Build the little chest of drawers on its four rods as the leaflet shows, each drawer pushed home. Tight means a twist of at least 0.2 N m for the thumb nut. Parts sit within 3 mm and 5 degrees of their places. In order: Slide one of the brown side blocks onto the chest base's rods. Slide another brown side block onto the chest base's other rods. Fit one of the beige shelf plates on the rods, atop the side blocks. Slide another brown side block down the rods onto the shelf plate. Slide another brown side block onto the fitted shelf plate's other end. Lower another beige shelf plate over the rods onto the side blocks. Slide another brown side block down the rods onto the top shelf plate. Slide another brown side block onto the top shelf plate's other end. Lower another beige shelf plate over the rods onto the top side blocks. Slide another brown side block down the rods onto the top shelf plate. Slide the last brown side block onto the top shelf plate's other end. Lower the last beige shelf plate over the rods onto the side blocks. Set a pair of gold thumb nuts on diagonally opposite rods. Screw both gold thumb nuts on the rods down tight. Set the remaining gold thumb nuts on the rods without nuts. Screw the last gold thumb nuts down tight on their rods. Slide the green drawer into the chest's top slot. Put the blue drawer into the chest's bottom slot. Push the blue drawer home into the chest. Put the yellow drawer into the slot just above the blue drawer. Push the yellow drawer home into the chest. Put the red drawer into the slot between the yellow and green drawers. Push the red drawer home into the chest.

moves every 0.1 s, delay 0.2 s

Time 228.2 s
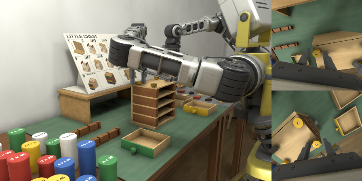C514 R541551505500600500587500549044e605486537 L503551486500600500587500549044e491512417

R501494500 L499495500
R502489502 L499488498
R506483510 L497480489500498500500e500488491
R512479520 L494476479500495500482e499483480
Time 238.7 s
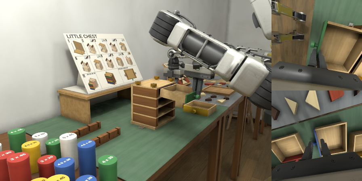C514 R556581579500600500578500438026e609521531 L562562473495600504423493563005e522496413

L495500502
L496500503
L498499502499499499500
L499499501
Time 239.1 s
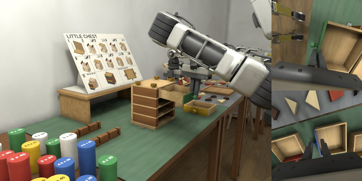C514 R556581579500600500578500438026e609521531 L559562474495600504423493563005e521497413

hold
hold
R499505500 L496500503
R499511500 L492500507499499499500
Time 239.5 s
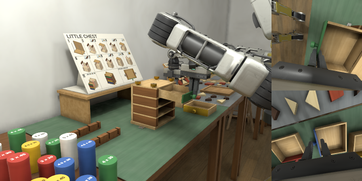C514 R556581579500600500578500438026e609521531 L559562474495600504422494562005e521497413

R499519500 L486499512e501502503
R499524500 L482498516499498498500e501503504
R499524500 L480498518498498498500
R499519500 L480498518498498498500
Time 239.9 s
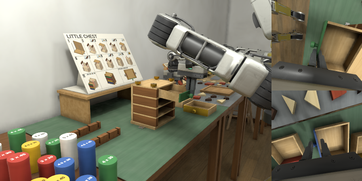C514 R555587579500600500578500438026e608525531 L554561478496600503422495562005e521499414

R500512500 L484499514
R500507500500500500474 L490499509499499499500
L495500504
hold
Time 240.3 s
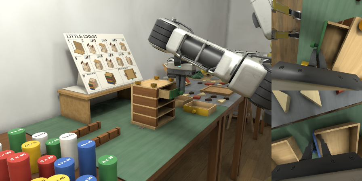C514 R555594579500600500578500438026e608529531 L547561485499600501420499560005e522501417

L500500500
L500499500500500500517
L500495500
L500489500500501501500
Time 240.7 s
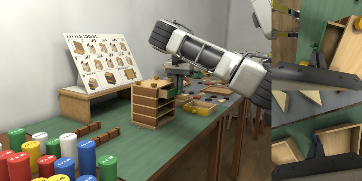C514 R555595579500600500578500438005e608529531 L546560485500600500420500560007e522502417

L500480499500504502500
L500474498499509505510e508484499
L500473495498518510500e511481499
L500476493498526514500e511481498
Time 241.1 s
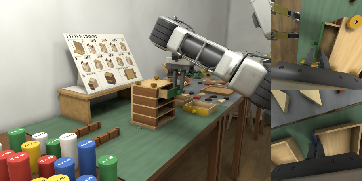C514 R555595579500600500578500438005e608529531 L546552485496600500424497565032e524497417

L499482492498531517500e509484496
L498489492498534518500e507486495
L499495493497534518500e504489494
L499499493497534519500e502491493
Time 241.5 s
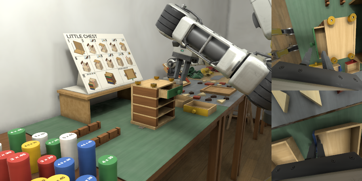C514 R555595579500600500578500438005e608529531 L545544482472596504463486592032e528490415

L500503494498534519500e500492491
L501506494498534518500e498494490
L501512494497534518500e496497491
L501519495497532517500e495501494
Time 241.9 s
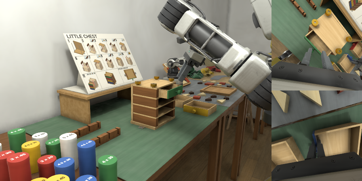C514 R555595579500600500578500438005e608529531 L546545479452585521518487597032e528487411

L501525497498526514500e495505498
L500526499499519510500e495507501
L499521500499511505500
L499514501500504502500
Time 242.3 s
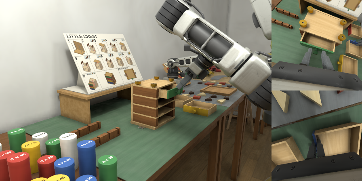C514 R555595579500600500578500438005e608529531 L546555477446575539557499582032e526488410

L498507501
L496502503
L492500506
L489500509
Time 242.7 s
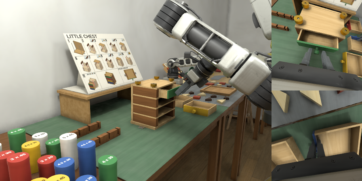C514 R555595579500600500578500438005e608529531 L545559478446574541560500580032e525490411

L485500511
L483500512
L486500511
L490499509
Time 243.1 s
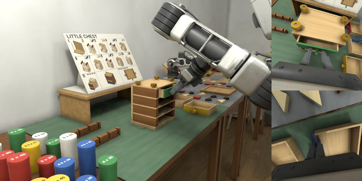C514 R555595579500600500578500438005e608529531 L538559483446574540560500580032e523492410

L493499505
L496500503
hold
hold
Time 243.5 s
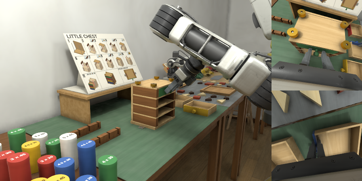C514 R555595579500600500578500438005e608529531 L535559485446574540560500580032e522493410

hold
R500495499 L503497497
R501488499500498500500 L507494494
R504475497500494501500 L510489490
R508463494500489501500 L511485486
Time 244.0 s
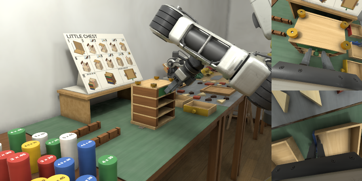C514 R555593579500600500578500438005e609527531 L536558485446574540560500580032e523492410

R512453490500483500500 L504482480
R514449486500478500500 L495481474
R516449485500475500500 L487479466e491489459
R517455483500473500500 L482477461e490491449
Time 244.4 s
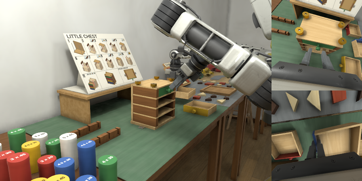C514 R559576576499600501590501455005e621513535 L539551477446574541560500580032e522488402

R518468480500469500500 L480476459499500500500
R520482476500464500500e533486501 L479475458
R520492472501461500500 L478474458
R519498468501460500500 L478475458
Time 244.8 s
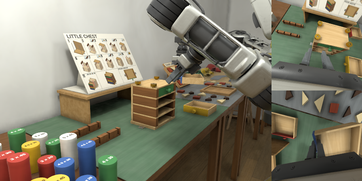C514 R567559567498600501600502499005e635505536 L531541460447574541560500580032e518486378

R517503465501460499500 L479476460
R515507462501459499500 L481478463
R512511458501459499500 L486483472e505513464
R509515455501459499500 L490489482e505507478
